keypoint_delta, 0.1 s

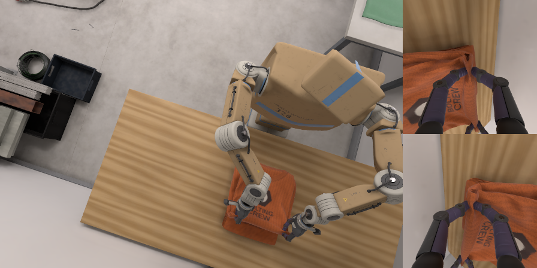R 165 1050 -272, -13 82 -56, 18 57 80, 1, tips 0 -6 146, 0 12 146. L 380 1050 -341, -22 82 -53, -32 -57 -76, 3, tips 0 9 146, 0 -10 147. Base. Camera 1216, 0 99 10, 100 0 0

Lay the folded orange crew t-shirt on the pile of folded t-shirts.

R498506495501503504499498496t500526484i500465478 L499506494501503504498498497t500474485i500538476 B500500500
